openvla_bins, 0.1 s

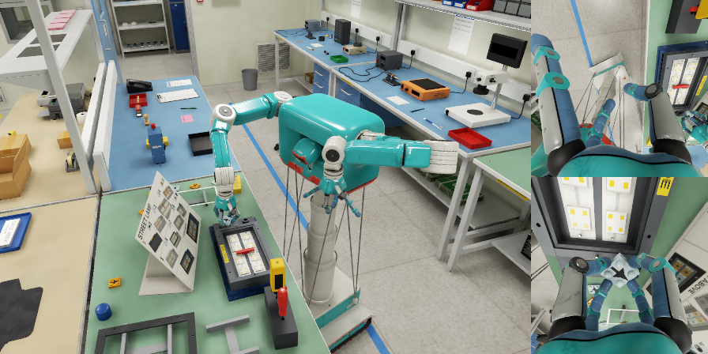R -156 170 1555, -2 81 59, -93 -24 29, 36, tips 0 -24 123, 25 0 123, 0 25 124, -24 0 123. L 214 100 1268, 3 84 53, -57 46 -68, 22, tips 0 18 123, 95 0 110, 0 -18 124, -96 0 108. Base. Camera 1071, -3 -85 -53

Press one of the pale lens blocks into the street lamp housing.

134 136 121 128 96 109 43 128 128 128 128 128 128 128 128 128 128 128 128 128 128 128 128 128 128 45 128 128 128 128 128 128 128 128 128 128 128 128 128 128 128
